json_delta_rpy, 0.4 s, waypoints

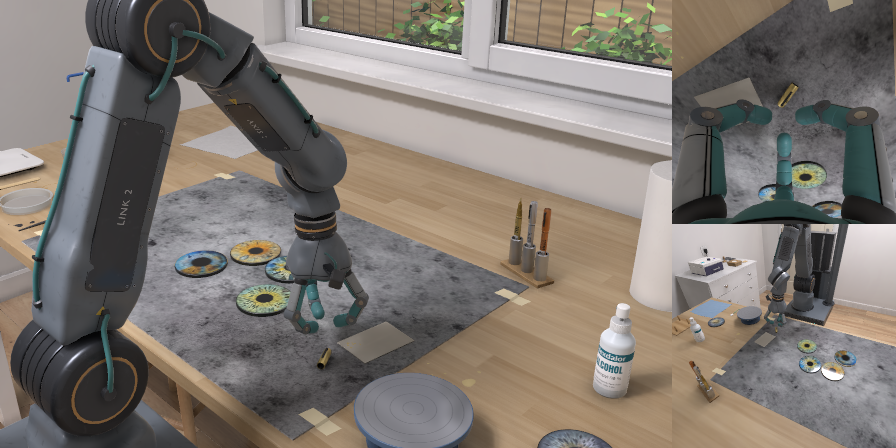R 425 -17 59, 0 -8 -100, -55 83 -6, 30, tips 0 -23 132, 20 11 133, -20 12 133. Camera -216 -711 665, 63 65 -42, 72 -70 -1

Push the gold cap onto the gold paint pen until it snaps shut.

{"arm": {"position": {"x": -11.1, "y": 0.0, "z": -28.4}, "rotation": {"roll": 4.7, "pitch": -0.4, "yaw": -3.4}, "thumb": {"thumb_x": 0.0, "thumb_y": 0.1, "thumb_z": -0.2}, "index": {"index_x": -0.5, "index_y": 0.1, "index_z": 0.1}, "middle": {"middle_x": -0.1, "middle_y": 0.0, "middle_z": 0.1}}}
